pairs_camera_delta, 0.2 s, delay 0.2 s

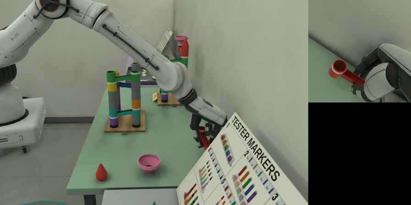R 189 146 929, 0 93 38, 100 -1 3, 17, tips 21 45 177, 34 83 179, 9 84 178, -14 58 81, -31 59 74. Base. Camera 556, 0 -92 -38

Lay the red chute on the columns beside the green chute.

position x=-40 y=-86 z=+13 rotation rx=+0.0 ry=+0.3 rz=+0.4 grip=-15 thumb thumb_x=+2 thumb_y=+17 thumb_z=-5 index index_x=-2 index_y=-10 index_z=-4 middle middle_x=-1 middle_y=-6 middle_z=-2 ring ring_x=+0 ring_y=+2 ring_z=-2 little little_x=+0 little_y=+1 little_z=-2 | base forward=+0 left=+0 turn_left=+0.0
